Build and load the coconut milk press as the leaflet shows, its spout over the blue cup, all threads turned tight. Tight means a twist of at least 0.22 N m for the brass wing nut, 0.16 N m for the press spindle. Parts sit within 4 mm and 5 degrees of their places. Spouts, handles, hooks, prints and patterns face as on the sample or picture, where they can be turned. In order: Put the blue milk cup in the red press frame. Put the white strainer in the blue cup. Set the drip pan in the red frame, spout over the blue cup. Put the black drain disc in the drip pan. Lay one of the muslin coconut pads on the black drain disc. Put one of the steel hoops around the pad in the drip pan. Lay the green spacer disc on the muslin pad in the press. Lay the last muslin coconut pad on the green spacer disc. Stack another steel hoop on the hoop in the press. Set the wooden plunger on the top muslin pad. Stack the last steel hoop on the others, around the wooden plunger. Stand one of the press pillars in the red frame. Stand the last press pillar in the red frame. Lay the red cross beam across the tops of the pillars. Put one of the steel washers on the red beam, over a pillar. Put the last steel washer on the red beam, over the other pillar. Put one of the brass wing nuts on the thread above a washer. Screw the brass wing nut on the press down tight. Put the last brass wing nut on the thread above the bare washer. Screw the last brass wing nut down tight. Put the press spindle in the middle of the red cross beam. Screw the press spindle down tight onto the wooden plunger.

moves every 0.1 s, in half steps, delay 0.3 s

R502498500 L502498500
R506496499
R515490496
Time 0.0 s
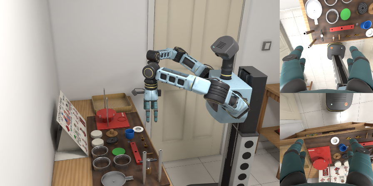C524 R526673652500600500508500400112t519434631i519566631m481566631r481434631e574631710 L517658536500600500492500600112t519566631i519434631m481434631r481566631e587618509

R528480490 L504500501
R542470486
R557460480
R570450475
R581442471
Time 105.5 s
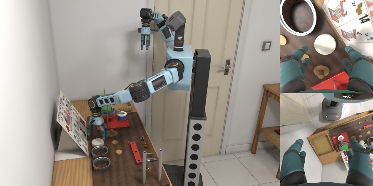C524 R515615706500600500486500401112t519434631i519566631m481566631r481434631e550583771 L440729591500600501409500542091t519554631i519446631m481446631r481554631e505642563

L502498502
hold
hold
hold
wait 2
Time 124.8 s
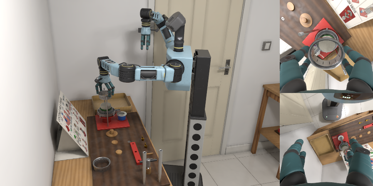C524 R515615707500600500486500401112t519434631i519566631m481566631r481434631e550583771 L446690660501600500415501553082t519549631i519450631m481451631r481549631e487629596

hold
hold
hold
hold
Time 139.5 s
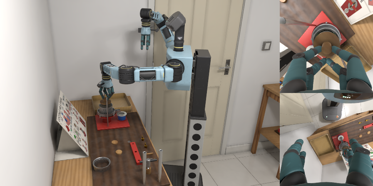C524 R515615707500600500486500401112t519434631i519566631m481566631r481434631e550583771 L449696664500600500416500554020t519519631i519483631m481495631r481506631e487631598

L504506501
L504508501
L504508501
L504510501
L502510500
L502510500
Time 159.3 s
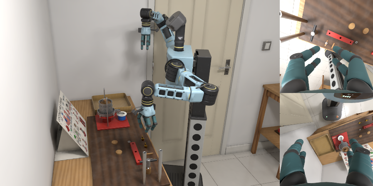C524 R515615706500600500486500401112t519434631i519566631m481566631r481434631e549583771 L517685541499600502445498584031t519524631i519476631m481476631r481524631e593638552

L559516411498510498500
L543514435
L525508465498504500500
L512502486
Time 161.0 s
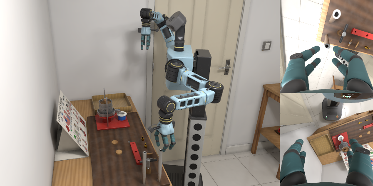C524 R515615706500600500486500401112t519434631i519566631m481566631r481434631e550583771 L534690513500600500454500589031t519524631i519476631m481476631r481524631e597638555

hold
L504514503
L504530503
L504546503e503514505
L502552502e498520502
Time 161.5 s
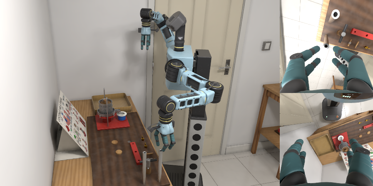C524 R515615706500600500486500401112t519434631i519566631m481566631r481434631e550583771 L534690513500600500454500589031t519524631i519476631m481476631r481524631e597638555

L502550502
L502542502
L502530502
L500518502
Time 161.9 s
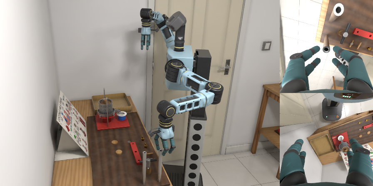C524 R515615706500600500486500401112t519434631i519566631m481566631r481434631e550583771 L534698513500600501454500589031t519524631i519476631m481476631r481524631e597640555

hold
hold
hold
Lt500496500i500505500m500505500r500495500
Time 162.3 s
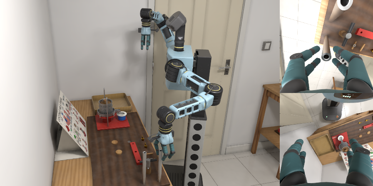C524 R515615706500600500486500401112t519434631i519566631m481566631r481434631e550583771 L534704513500600501454500589031t519524631i519476631m481476631r481524631e597641555

hold
Li500505500m500505500r500494500
Lt500496501i500505500m500505500r500494500
Lt500496501i500505500m500505500r500495500
Lt500495500i500505500m500505500r500494500
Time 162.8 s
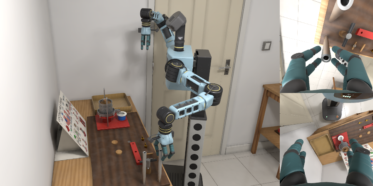C524 R515615706500600500486500401112t519434631i519566631m481566631r481434631e550583771 L534704513500600500454500589024t519520631i519480631m481481631r481520631e597641555

Lt500494500i500505500m500505500r500494500
Lt500494500i500505500m500505500r500494500
Lt500499500i500501500m500505500r500494500
Lm500505500r500494500
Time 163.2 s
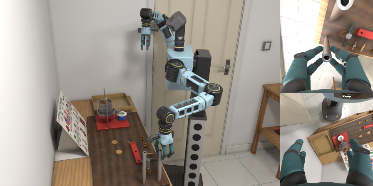C524 R515615706500600500486500401112t519434631i519566631m481566631r481434631e550583771 L534704513500600500454500589014t519515632i519485632m481486631r481513631e597641555

L502500502t500501499i500501499m500505500r500494500
Lm500505500
Lt500496499i500505499m500502499r500498499
Lt500493498i500510497m500507497r500493497
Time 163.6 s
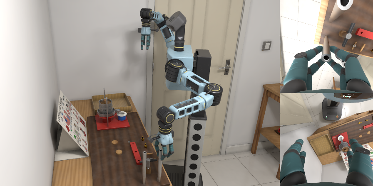C524 R515615706500600500486500401112t519434631i519566631m481566631r481434631e550583771 L534704513500600500454500589015t519516632i519485632m481491631r481507631e597641555

Lt500490497i500514495m500511494r500489494
Lt500490496i500515494m500512494r500488493
Lt500490496i500515494
hold
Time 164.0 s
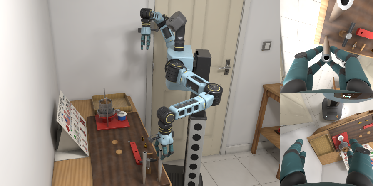C524 R515615706500600500486500401112t519434631i519566631m481566631r481434631e550583771 L534704514500600500454500589012t519514631i519486632m481493631r481505631e597641555

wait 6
L502492502
L502484502
L502466502
L502448502e506492503
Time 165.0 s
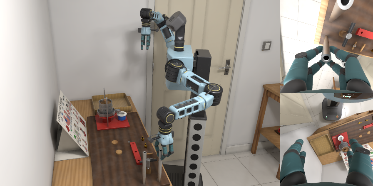C524 R515615706500600500486500401112t519434631i519566631m481566631r481434631e550583771 L534704514500600500454500589011t519513631i519486632m481494630r481505630e597641555

L499422506e504486501
L497404510e502480498
L491392519e499480496
L485392532e495480493
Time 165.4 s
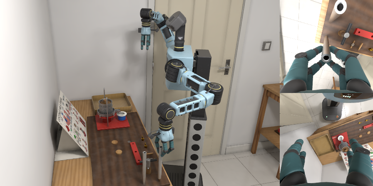C524 R515615706500600500486500401112t519434631i519566631m481566631r481434631e550583771 L534693514500600500454500589011t519513631i519486632m481494630r481505630e598639556

L475404551e497466494
L464420572e493458491
L451438594
L442454611
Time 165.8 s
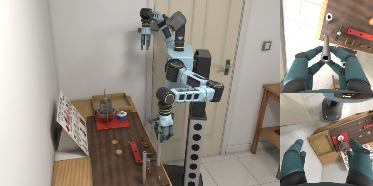C524 R515615706500600500486500401112t519434631i519566631m481566631r481434631e549583771 L531677519500600500454500589011t519513631i519486632m481494630r481505630e597635555

L437466623
L434474628e463470475
L434476630
L433478632502500500500e430462464
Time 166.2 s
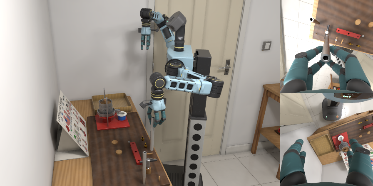C524 R515615706500600500486500401112t519434631i519566631m481566631r481434631e550583771 L522667537500600499454501589011t519513631i519486632m481494630r481505630e594630552

L433476632e415468460
L433478632
L433478632
L433478634
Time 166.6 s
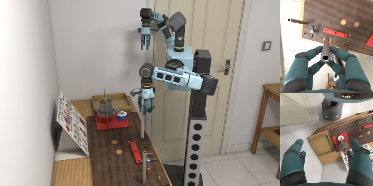C524 R515615706500600500486500401112t519434631i519566631m481566631r481434631e550583771 L510663560501600499454501589011t519513631i519486632m481494630r481505630e583623546

L431478634
L431478634
L433476634
Re502500500 L433476634e314536549
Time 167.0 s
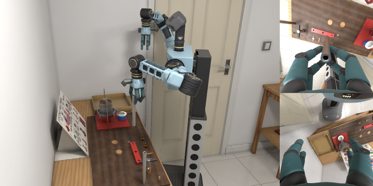C524 R515615706500600500486500401112t519434631i519566631m481566631r481434631e550583771 L497659583501600499454501589011t519513631i519486632m481494630r481505630e557623540

L435476632e327522571
Re500500500 L435476632e351492583
L435476632e377460590
L435476632e401436591
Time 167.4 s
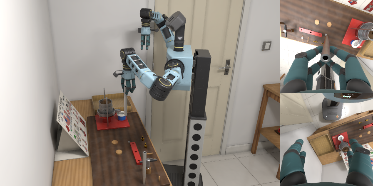C524 R515615706500600500486500401112t519434631i519566631m481566631r481434631e550583771 L483655610501600500454501589011t519513631i519486632m481494630r481505630e522630548

L436474630e418424598
L434476628e429430607
L434476628t500492497i500516493e440434615
L432476628e449446622
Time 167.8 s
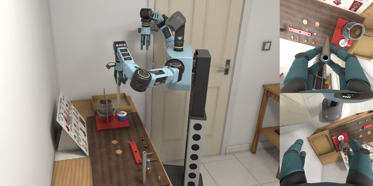C524 R515615707500600500486500401112t519434631i519566631m481566631r481434631e550583771 L473651631502600499454501589011t519513631i519486632m481494630r481505630e502621565

L434476626e458458629
L437476623
L440478615501500504500
L445482604
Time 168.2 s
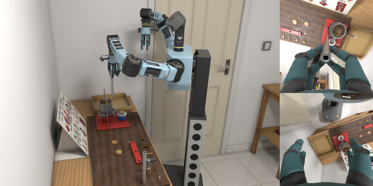C524 R515615707500600500486500401112t519434631i519566631m481566631r481434631e550583771 L461647654502600499454502589011t519514631i519486631m481494630r481505630e492611588

L456484583
L467488562
L479490537
L487494518
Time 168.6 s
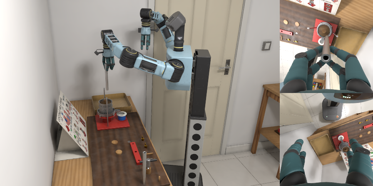C524 R515615707500600500486500401112t519434631i519566631m481566631r481434631e550583771 L451644674501600499454502589011t519514631i519486631m481494630r481505630e490608611

L493496505
hold
hold
hold
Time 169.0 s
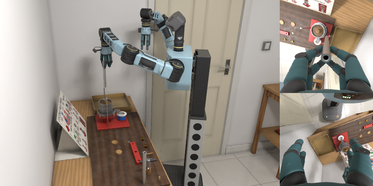C524 R515615707500600500486500401112t519434631i519566631m481566631r481434631e550583771 L448643679501600499454501589011t519514631i519486631m481494630r481505630e491607619

hold
hold
hold
hold
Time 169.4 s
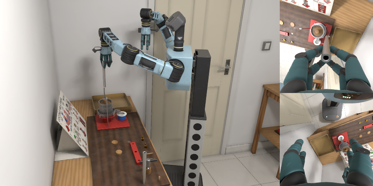C524 R515615707500600500486500401112t519434631i519566631m481566631r481434631e550583771 L448643679500600500454500589011t519514631i519486631m481494630r481505630e491607619

hold
hold
hold
hold
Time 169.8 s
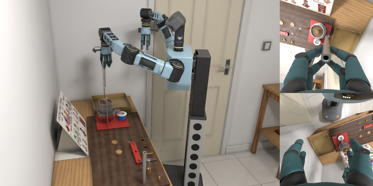C524 R515615707500600500486500401112t519434631i519566631m481566631r481434631e550583771 L448643679500600500454500589011t519514631i519486631m481494630r481505630e491607619

hold
L505498495
hold
hold
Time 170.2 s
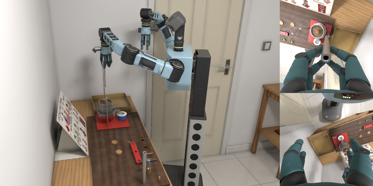C524 R515615707500600500486500401112t519434631i519566631m481566631r481434631e550583771 L448643679500600500454500589011t519514631i519486631m481494630r481505630e491607619

hold
hold
L502502500
L501504504
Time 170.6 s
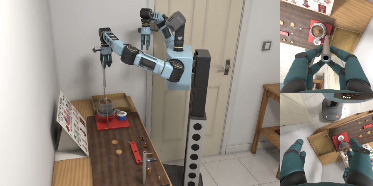C524 R515615707500600500486500401112t519434631i519566631m481566631r481434631e550583771 L448643679500600500454500589011t519514631i519486631m481494630r481505630e491607618

L499508510
L496508514
L496508514
L499506510
L501504504
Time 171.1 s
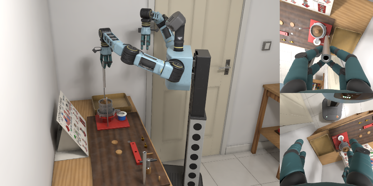C524 R515615707500600500486500401112t519434631i519566631m481566631r481434631e550583771 L447644680500600500454500589011t519514631i519486631m481494630r481505630e491608620

hold
hold
hold
hold
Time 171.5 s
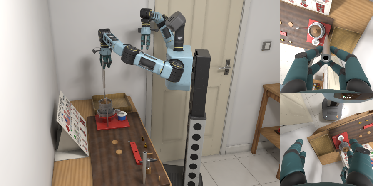C524 R515615707500600500486500401112t519434631i519566631m481566631r481434631e550583771 L447645682500600500454500589011t519514631i519486631m481494630r481505630e491608622

hold
L502500498
L502502498
L502504498
L503504496
L503504496
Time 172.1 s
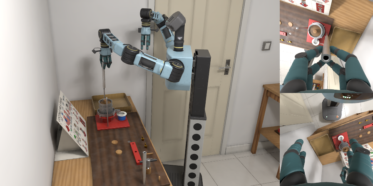C524 R515615707500600500486500401112t519434631i519566631m481566631r481434631e550583771 L447645682500600500454500589011t519514631i519486631m481494630r481505630e491609622

L503504496
L502506498
L504506499
L504508499
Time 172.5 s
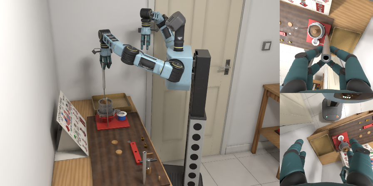C524 R515615707500600500486500401112t519434631i519566631m481566631r481434631e550583771 L447646682500600500454500589011t519514631i519486631m481494630r481505630e491609622

L505508497
L503508496
L503506496
hold
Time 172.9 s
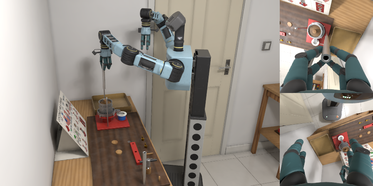C524 R515615707500600500486500401112t519434631i519566631m481566631r481434631e550583771 L447648682500600500454500589011t519514631i519486631m481494630r481505630e490610622

hold
hold
L502504498
L502514498
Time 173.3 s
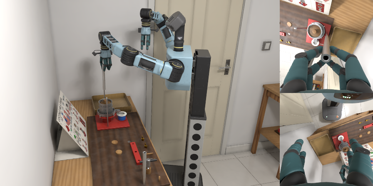C524 R515615707500600500486500401112t519434631i519566631m481566631r481434631e550583771 L447649682500600500454500589011t519514631i519486631m481494630r481505630e490610621

L502530498
L502542498
L500556498
L500568498
L502578498
